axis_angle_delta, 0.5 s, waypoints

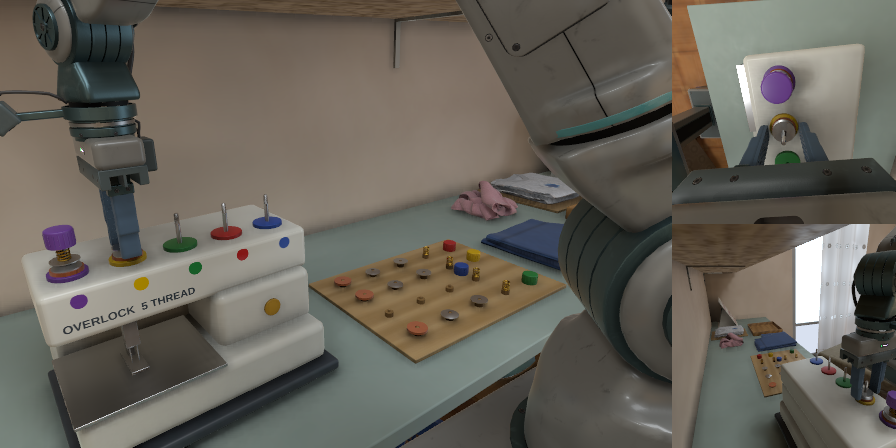R 495 269 229, 0 1 -100, 100 8 0, 40. Base. Camera -44 329 418, 79 -51 -34, -55 -83 -2

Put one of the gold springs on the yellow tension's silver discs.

position: 0.0 -0.3 3.1; rotation: -0.68 0.67 -0.29 0.1
base: 0.0 0.0 0.0
